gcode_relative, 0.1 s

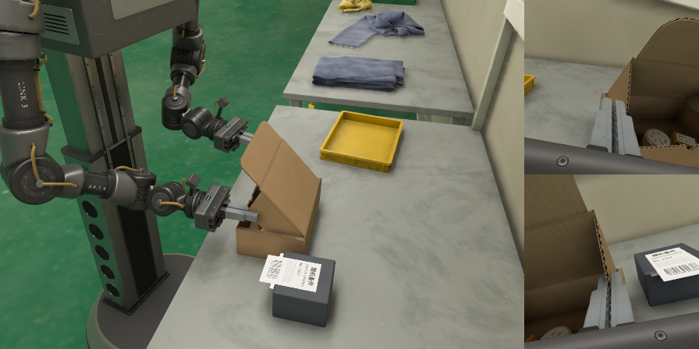R 459 -111 118, 97 23 -3, 23 -97 -1, 2. L 350 128 147, 100 3 -7, 2 -100 -6, 3. Base. Camera 841 -770 750, -40 72 -57, 88 48 0

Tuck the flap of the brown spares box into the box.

T1 G91 G1 X0.0 Y0.0 Z0.0 A0.0 B0.0 C0.0 S0.0
T2 G91 G1 X2.5 Y0.0 Z17.5 A0.6 B0.3 C-4.0 S0.0
